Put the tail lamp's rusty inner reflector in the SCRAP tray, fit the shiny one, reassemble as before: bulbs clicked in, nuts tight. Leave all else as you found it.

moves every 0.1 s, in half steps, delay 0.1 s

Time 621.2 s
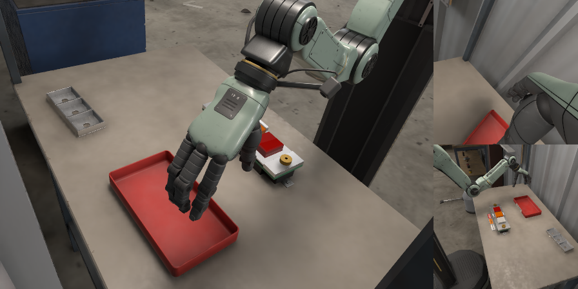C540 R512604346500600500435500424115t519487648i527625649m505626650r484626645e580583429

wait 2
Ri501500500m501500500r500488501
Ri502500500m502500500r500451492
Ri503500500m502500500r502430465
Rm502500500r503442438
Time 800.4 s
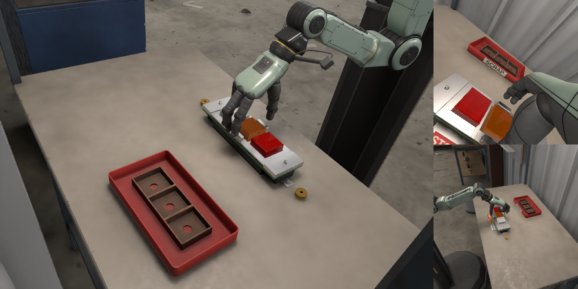C540 R534628424500600500418500443102t520496649i531617650m509617650r487549579e632596478

hold
hold
hold
R507492493500496500500t500503500i499497500m499497500
R514486483500490500500t500506500i499494500m499493500
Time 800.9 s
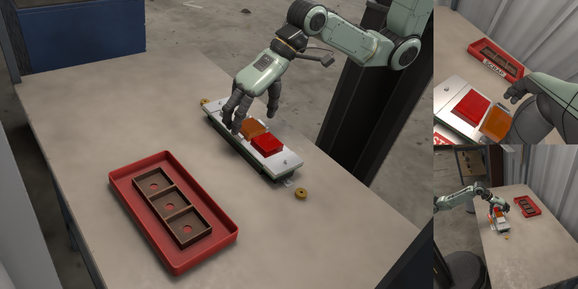C540 R534627425500600500418500443102t520496649i531617650m509617650r487549580e631596478

R523490466500480500500t500509500i500491500m500490500
R533496449500470500500t500510500i500490500m500489500
R540500439500464500500t500510500i500490500m500489500
R542500438500462500500t500510500i500489500m500489500
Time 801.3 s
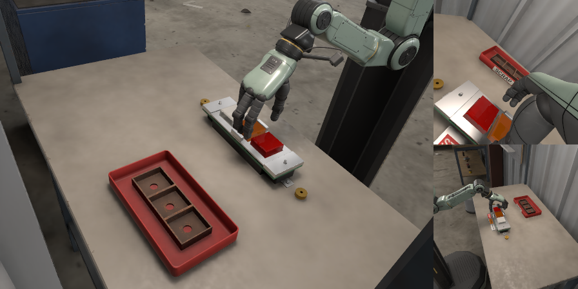C540 R540625416499600500429500429079t520507649i531605650m508605650r487549580e630596478

R542500438500462498500t500509500i500489500m500489500
R542500438498464498500t500509500i500489500m500489500
R542500438498464500500t500509500i500489500m500489500
R542500438498462500500t500509500i500495500m500495500
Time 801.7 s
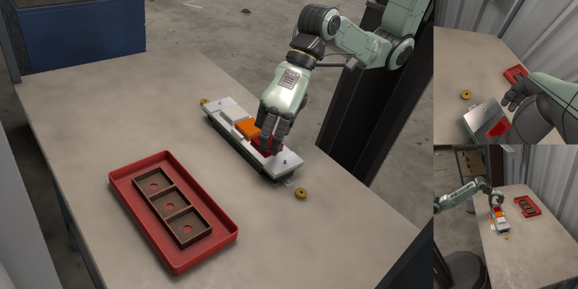C540 R548625404499600501449500414056t520517649i531593650m508592650r487549580e627596477

R542500440498462498500t500508500i500495500m500496500
R540502439498464498500t500503499i500496499m500497499r500500499
R537514443500466498500t500500499i500498500m500499500r500499500
R533526451500470498500t499500500
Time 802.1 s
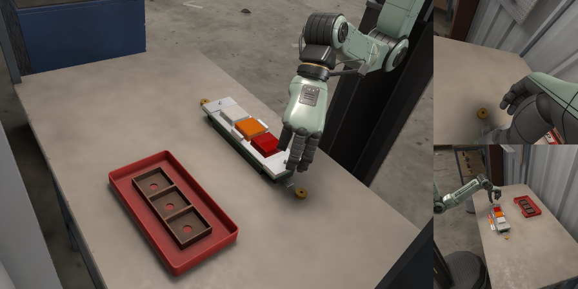C540 R557625390499600500475500403039t520526649i531585650m508585650r487549580e621597474

R519540470498482500500t500507499i500497499m500497499r500500499
R507550491t500500501i500499500m501500500r500501500
R500546500t500500501i500501500m500501500
R500532502t500498501r500500501
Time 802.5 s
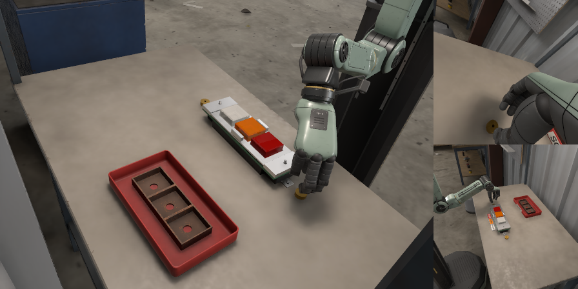C540 R562635383500600500489500401036t520528649i531583650m508584649r487549579e620597473

R500518502i500501500
hold
hold
hold
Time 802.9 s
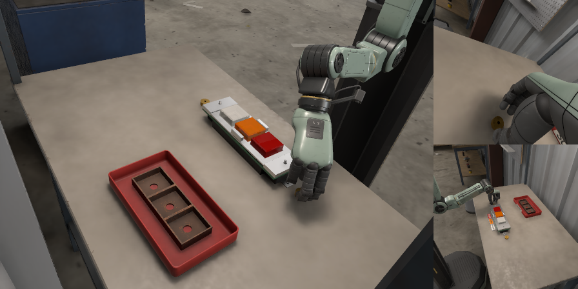C540 R562638384500600500489500401039t519527649i531585650m508585650r487549580e621597474

R498510500
R498522500
R500528500
R500524500
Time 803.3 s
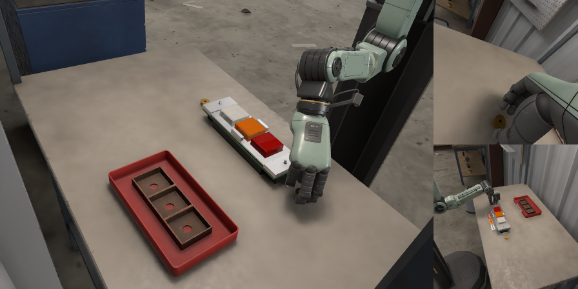C540 R562641384500600500489500401039t519527649i531585650m508585650r487549580e621597474

R500514500
hold
Rt500500499
hold
Rt500504499i500499500m500499500
Rt500507500i500495500m500495500
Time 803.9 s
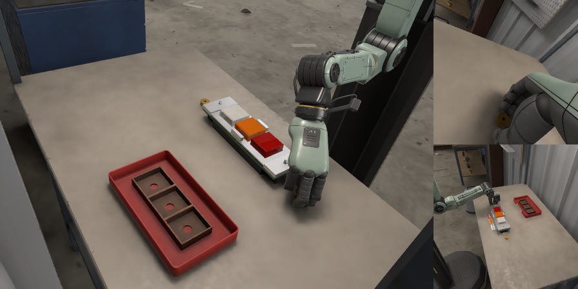C540 R562644384500600500489500401038t520528648i531585650m508585650r487549580e621597474

Rt500510500i500492500m500492500
Rt500509500i500490500m500490500
Rt500501500i500499500m500499500r500500499
Rt500504499i500498499m500499499r500500498
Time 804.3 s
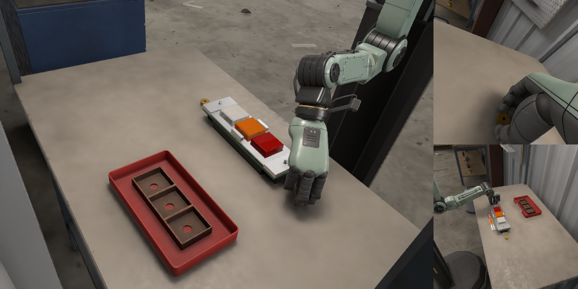C540 R562644384500600500489500401021t520537649i531577650m508577650r487549580e621597474

Rt501509497i499497498m500497498r500500496
Rt501510497i499495498m500495498
R500498500t501510498i499494499m500495499r500500496
R500486500t501508498r500500497
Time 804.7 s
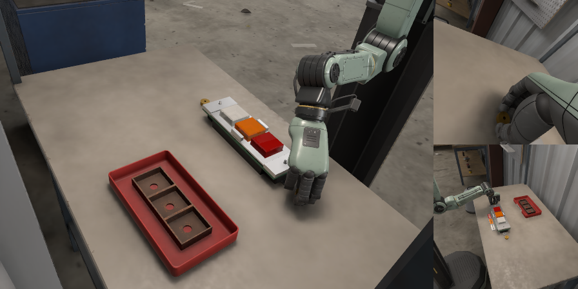C540 R562644384500600500489500401019t520539648i530577649m508577649r487549576e621597474

R500470500r500500497
R500452498t501510497i499494498m500495498r500500497
R498440502r500501497
R491440515
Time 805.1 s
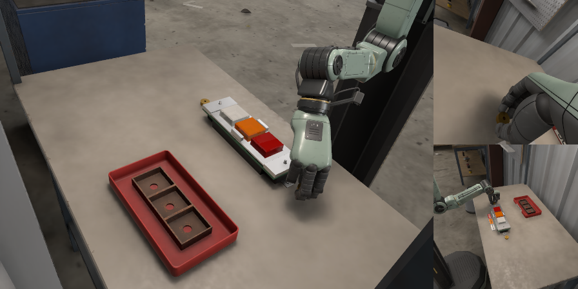C540 R562636383499600500489500401018t520538648i531576650m508576649r487549572e620597473

R481450530r500501497
R467470551
R458492564
R465508553r499502499
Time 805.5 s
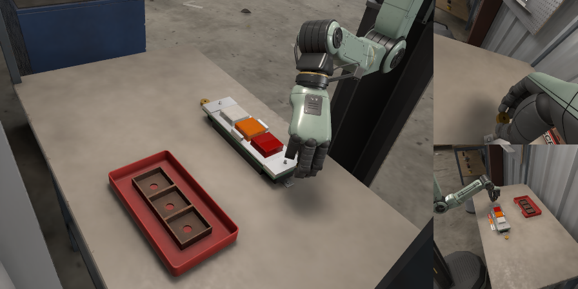C540 R556627392499600499489499401018t520538648i531576649m508576649r487550569e620597473

R481516530502500498500
R493512511
hold
hold
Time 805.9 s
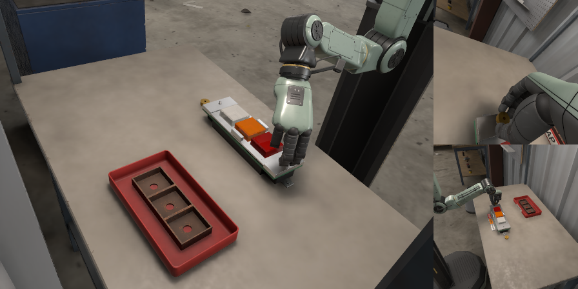C540 R552629398500600500489500401018t520538648i531576649m508576649r486552568e620597473

hold
R500504502
R500506502
R500508502
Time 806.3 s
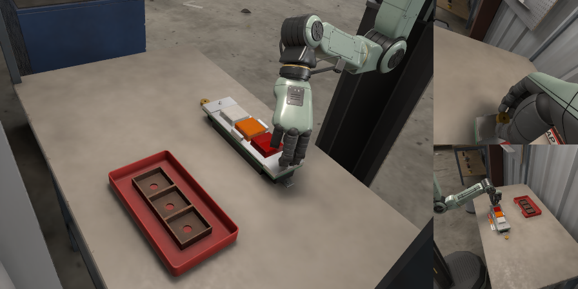C540 R552630398500600500489500401018t520538648i531576649m508576649r486552568e620597473

R500508500500504500500
R502506500500522500500
R502502500500542500500
R502500498500552502500
